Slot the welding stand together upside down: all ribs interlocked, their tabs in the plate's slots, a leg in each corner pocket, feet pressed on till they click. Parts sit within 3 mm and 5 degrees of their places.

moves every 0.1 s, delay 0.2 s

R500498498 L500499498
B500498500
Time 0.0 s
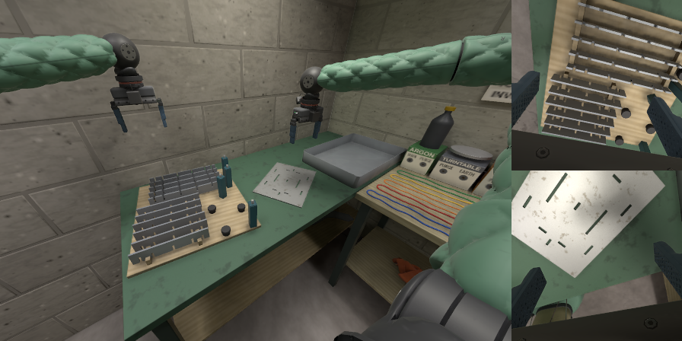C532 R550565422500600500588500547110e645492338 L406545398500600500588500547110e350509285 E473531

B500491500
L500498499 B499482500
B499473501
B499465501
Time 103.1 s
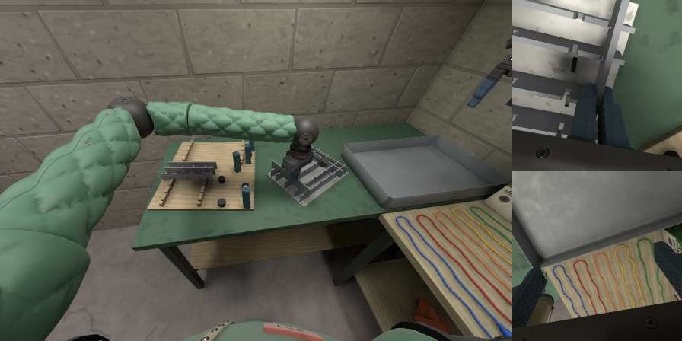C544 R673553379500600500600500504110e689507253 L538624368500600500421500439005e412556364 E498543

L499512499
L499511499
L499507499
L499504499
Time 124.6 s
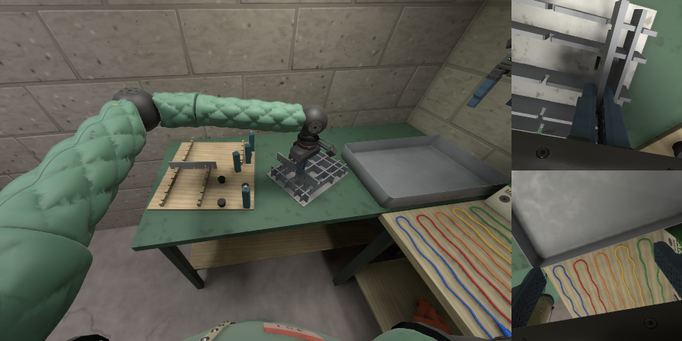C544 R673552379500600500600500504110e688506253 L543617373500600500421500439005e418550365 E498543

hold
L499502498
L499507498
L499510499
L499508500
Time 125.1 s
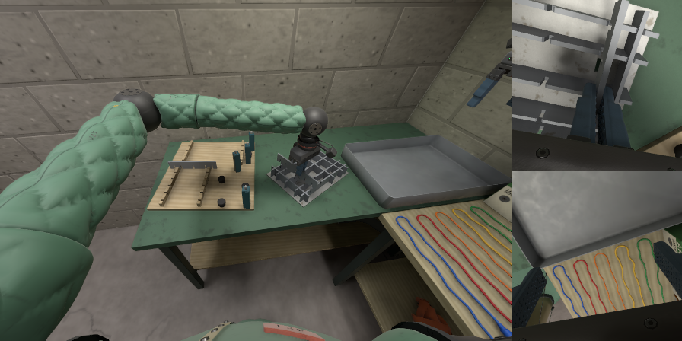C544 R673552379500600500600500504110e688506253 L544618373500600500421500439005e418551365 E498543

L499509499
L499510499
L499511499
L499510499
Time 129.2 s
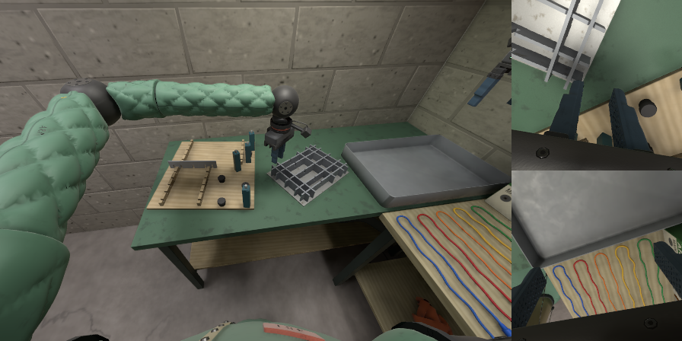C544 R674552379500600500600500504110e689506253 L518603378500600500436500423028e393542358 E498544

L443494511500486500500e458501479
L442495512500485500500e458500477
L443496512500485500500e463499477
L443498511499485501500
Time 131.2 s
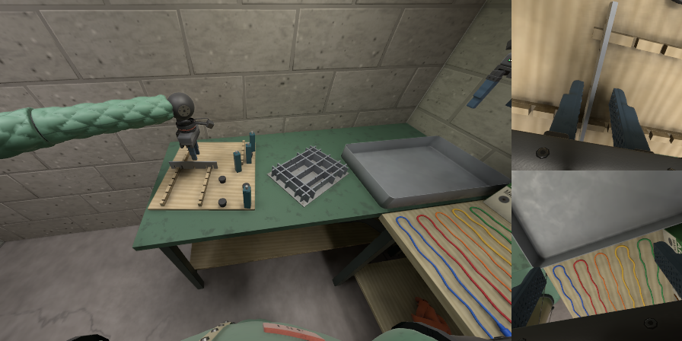C544 R674553380500600500600500504110e690507253 L437616396500600499500499400028e337550318 E498543

L499499499
L499503499
L499509499
L499516499
L499522499500499500500
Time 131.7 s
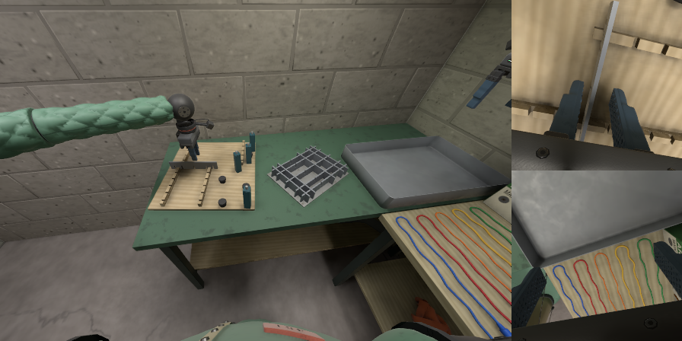C544 R674553380500600500600500504110e690507254 L437616396500600500500500400028e337550318 E498543

L499522499
L499518499e505507505
L499510499
L500503499
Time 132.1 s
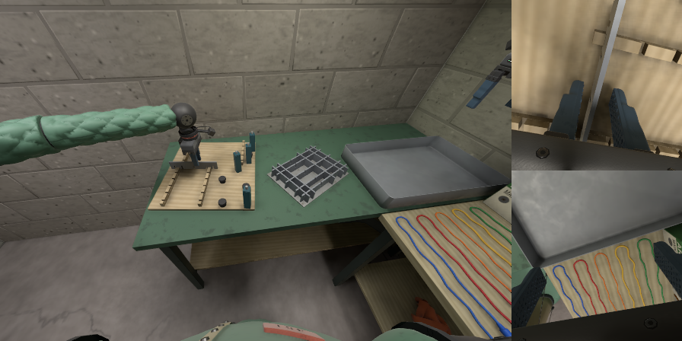C544 R674553380500600500600500504110e690507254 L437625396500600499501499400028e338554319 E498543

hold
hold
hold
L499499499501500500472
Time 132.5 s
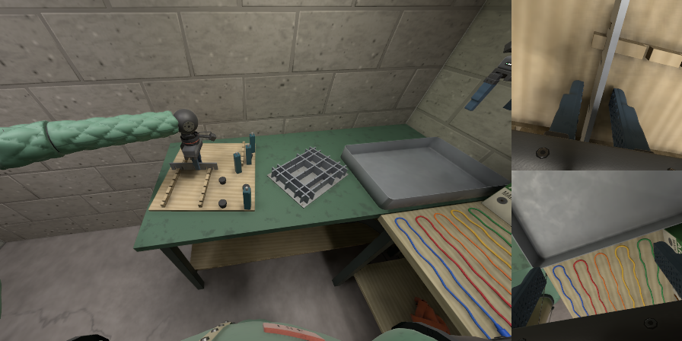C544 R674554380500600500600500504110e690508253 L437629396500600499501499400028e338556319 E498543

hold
L499499499500500500500
hold
hold
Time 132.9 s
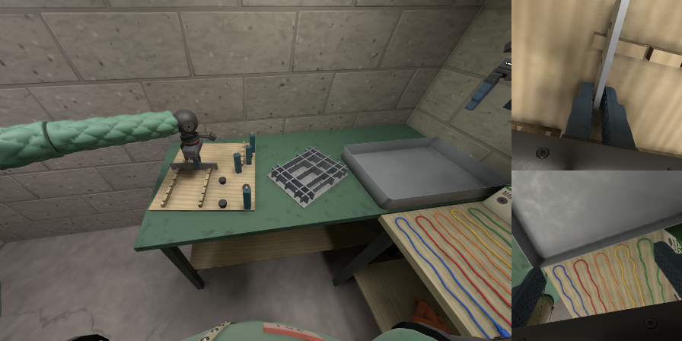C544 R674554380500600500600500504110e690508253 L437629396500600500501500400004e338556319 E498543

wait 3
L499489499
L499479499
L501469499500501500500
L503465498500502500500
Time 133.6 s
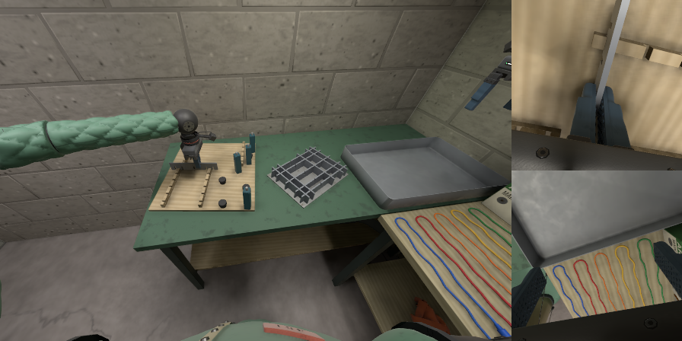C544 R674554380500600500600500504110e690508253 L437627396500600500501500400005e338555318 E498543

L506465498500503500500
Re497494508 L509468498500503500500e508487509
L514470498500504500500e512487513
L519472497500505500500e514487515
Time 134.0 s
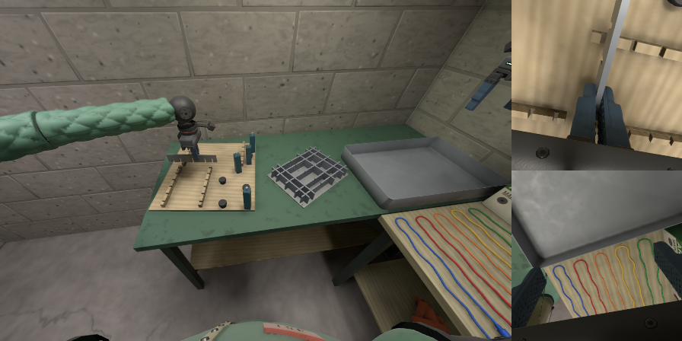C544 R674554380500600500600500504110e690508253 L438616395500600500498500400005e338551319 E498543

L524474496500506500500
L527475496500506500500
L530478495500506500500
L534480495500507500500
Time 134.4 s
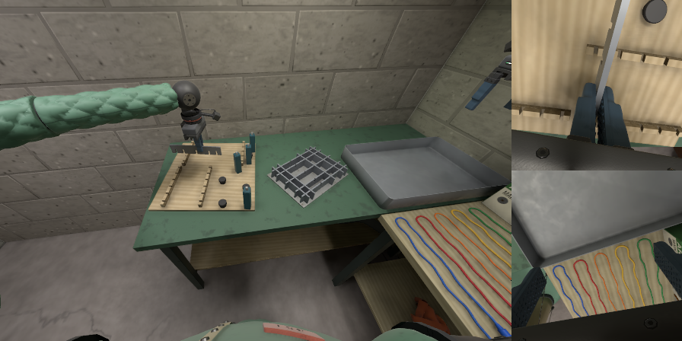C544 R674554380500600500600500504110e690508253 L446605395500600500492500400005e342545323 E498543

L539483494501508500500
L541485494501509500500e532493527
L546486493500510500500e534493528
L550487493500511500500e539494530
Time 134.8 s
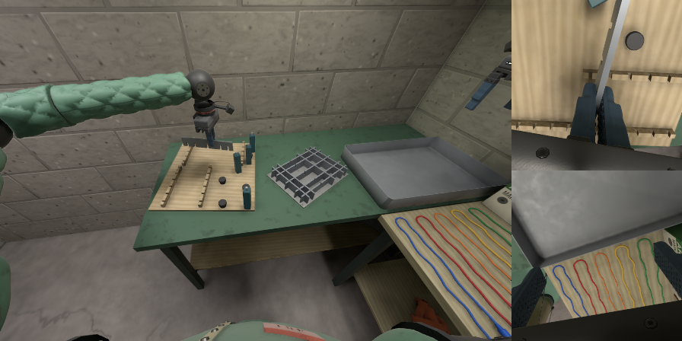C544 R674554380500600500600500504110e690508253 L460597393500600500482500402005e350543331 E498543

L552489493500511500500e542496530
L553491493500511500500e546497530
L553493492500512500500e546499528
L554495492500512500500e549498527
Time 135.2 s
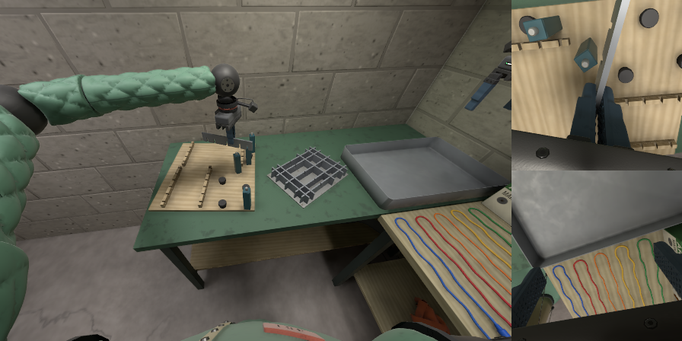C544 R674555380500600500600500504110e690508253 L484593391500600500465500406005e368539345 E498543

L554497492501512500500e552500526
L554499492501512500500e550501523
L554500491500512499500e553504522
L553501493500511500500e551503519
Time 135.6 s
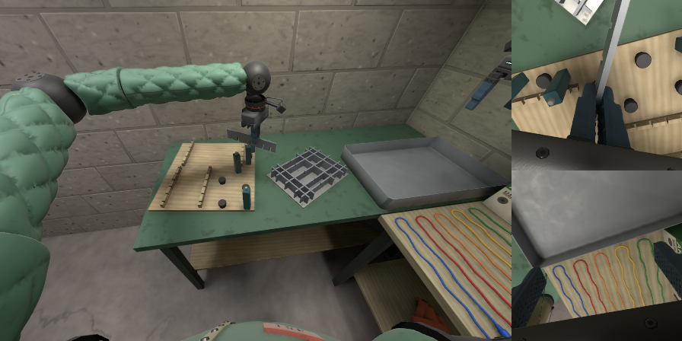C544 R674554379500600500600500504110e689508253 L506592388499600500450500414005e387538355 E498543

L549504493500510500500e551506517
L547507493501510500500e548507514
L542508494501509499500e543507511
L537510494501508499500
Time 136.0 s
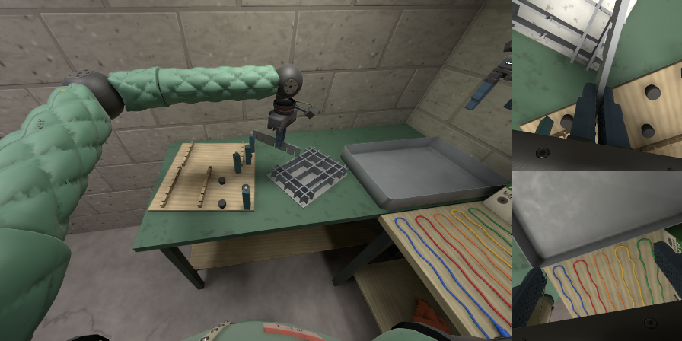C544 R674555379500600500600500504110e689508253 L525593386499600499438499422005e402539360 E498543

L533511495500507500500
L530514495500506500500
L528518495500505500500
L524520496501505500500
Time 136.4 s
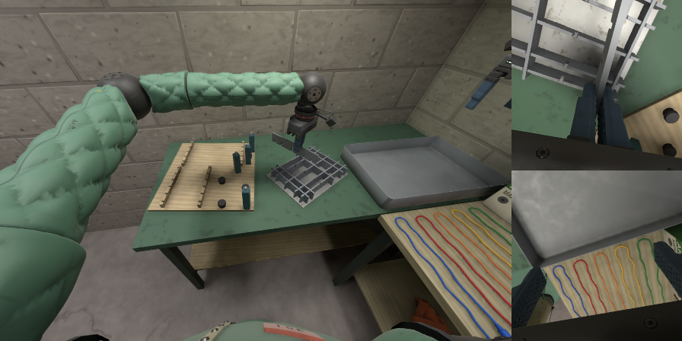C544 R673554379500600500600500504110e689507253 L543599384500600500428499431005e420542365 E498543

L519523497501505500500
L514525497500504500500e520515502
L509525497500504500500
L506523498501503500500
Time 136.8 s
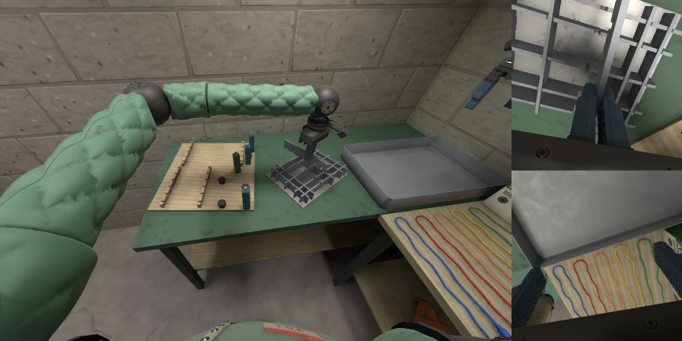C544 R673554379500600500600500504110e689507253 L552607383499600500424500435005e427546366 E498543

L503518498
L501512499
L499504499
hold
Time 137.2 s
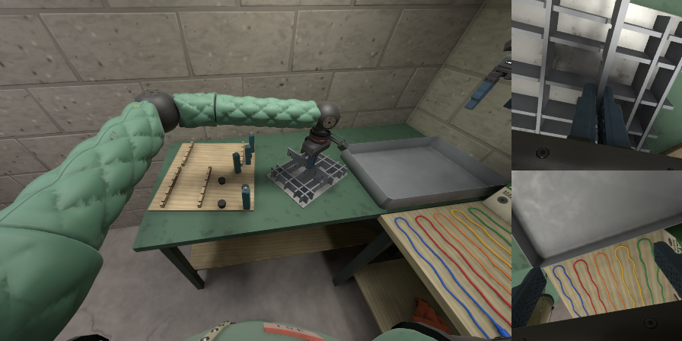C544 R673554379500600500600500504110e689507253 L556618382499600500421500439005e430552366 E498543

hold
hold
L499502499
L499506499
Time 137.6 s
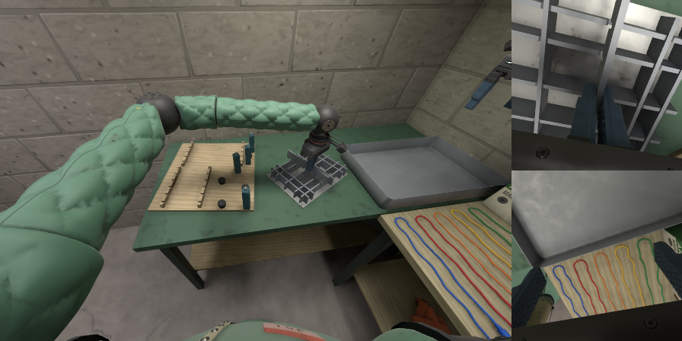C544 R673554379500600500600500504110e689507253 L556620382500600500421500438005e430553366 E498543

L499507499
L499506499
L499508499
L499509499
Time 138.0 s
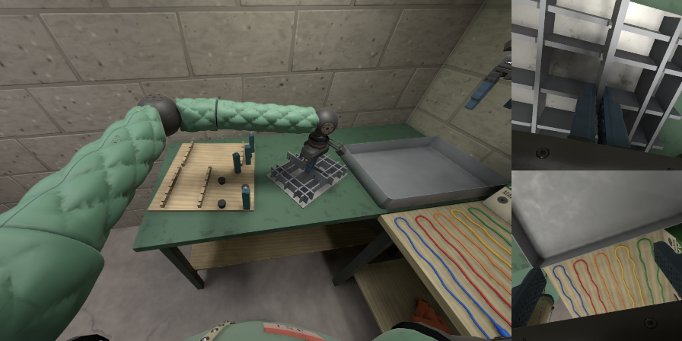C544 R673554379500600500600500504110e689507253 L555623382499600500421500438005e430555366 E498543

L499511499
L499512499e508509500
L499512499e508508500
L499510499e507507500
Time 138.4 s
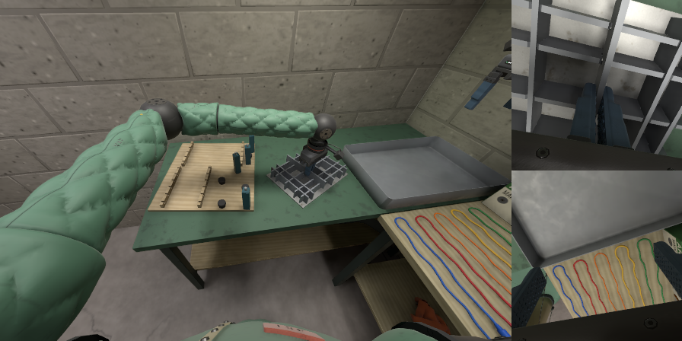C544 R673554379500600500600500504110e689507253 L556628382499600500421500438005e431557366 E498543

L499507499
L499504499
L499501499
L499499499500500500500
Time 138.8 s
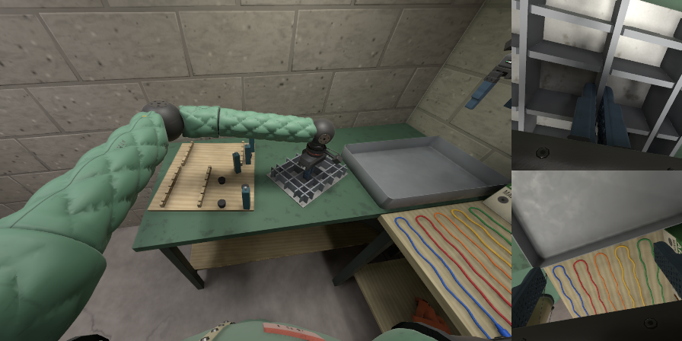C544 R673554379500600500600500504110e689507253 L556632382499600500421500439005e431559366 E498543

hold
hold
L499499499501500500540
L499499499501500500540
L499499499501500501540
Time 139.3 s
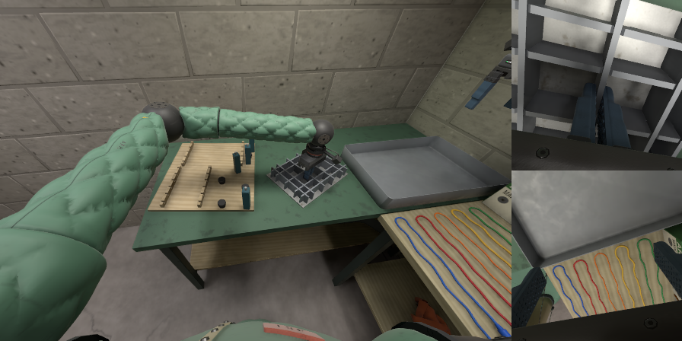C544 R673554379500600500600500504110e689507253 L556632382500600500421500439005e431560366 E498543

L499499499500500501535
L499499499500500500500
hold
hold
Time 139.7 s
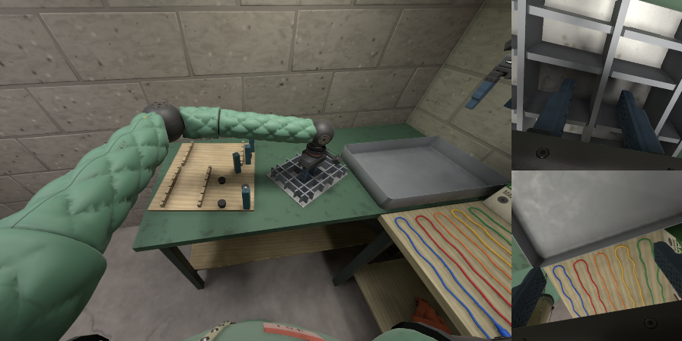C544 R673554379500600500600500504110e689507253 L556633382500600500421499439048e431559366 E498543

L499498499
L499493499
L499483499
L498476500
L497474500500499500500
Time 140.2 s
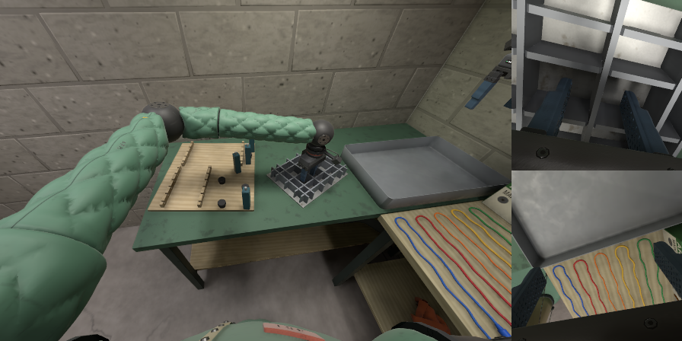C544 R673554379500600500600500504110e689507253 L555631382500600500421500439050e431558366 E498543

L493476501500497500500
L488476503500494500500e495489500
L483479506500492500500e490488500
Re498496507 L478480508500490500500e486491499
